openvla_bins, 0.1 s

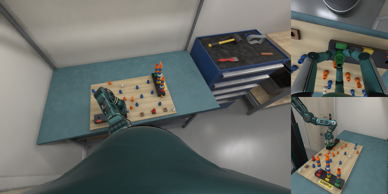R -173 112 876, 0 51 86, -99 -10 6, 21, tips 0 -19 151, 16 9 152, -16 9 152. Base. Camera 869, 0 -51 -86

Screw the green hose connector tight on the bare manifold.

128 128 128 128 128 128 23 128 121 130 137 133 132 119 133 132 128 128 128
